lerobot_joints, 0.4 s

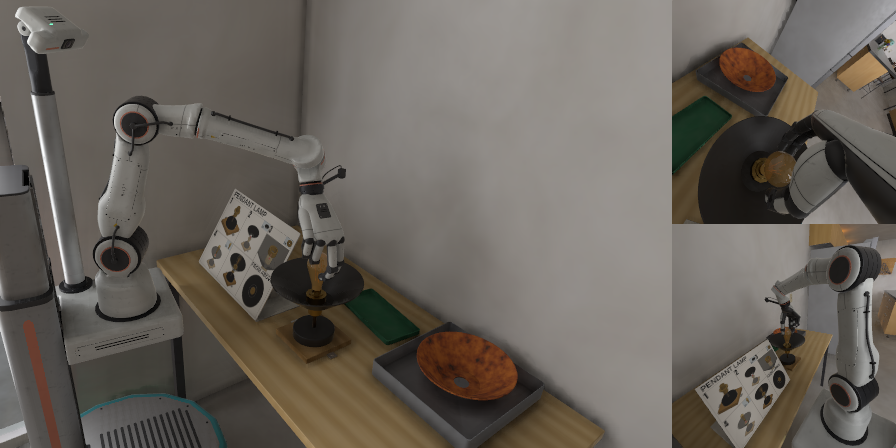R joints 23 6 99 -47 80 49, 517 -260 259, -5 23 -97, 4 -97 -23, 70, tips 21 20 177, 34 112 178, 9 112 178, -14 58 93, -31 56 83. Torso joints 458. Camera -58 -1252 905, 48 77 -42, 86 -50 8
{"j1.pos": 23.1, "j2.pos": 6.0, "j3.pos": 99.3, "j4.pos": -47.0, "j5.pos": 80.1, "j6.pos": 48.8, "grip.pos": 52, "thumb_x.pos": 21.4, "thumb_y.pos": 20.3, "thumb_z.pos": 176.7, "index_x.pos": 33.6, "index_y.pos": 112.0, "index_z.pos": 177.8, "middle_x.pos": 9.1, "middle_y.pos": 111.8, "middle_z.pos": 178.0, "ring_x.pos": -13.9, "ring_y.pos": 58.1, "ring_z.pos": 92.7, "little_x.pos": -30.9, "little_y.pos": 56.3, "little_z.pos": 83.3, "t1.pos": 457.7}

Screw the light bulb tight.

{"j1.pos": 27.5, "j2.pos": 2.0, "j3.pos": 103.8, "j4.pos": -32.5, "j5.pos": 64.7, "j6.pos": 20.7, "grip.pos": 52, "thumb_x.pos": 21.3, "thumb_y.pos": 20.5, "thumb_z.pos": 176.7, "index_x.pos": 33.6, "index_y.pos": 112.1, "index_z.pos": 177.8, "middle_x.pos": 9.1, "middle_y.pos": 112.7, "middle_z.pos": 177.9, "ring_x.pos": -13.9, "ring_y.pos": 57.0, "ring_z.pos": 93.9, "little_x.pos": -29.9, "little_y.pos": 55.3, "little_z.pos": 84.6, "t1.pos": 457.7}
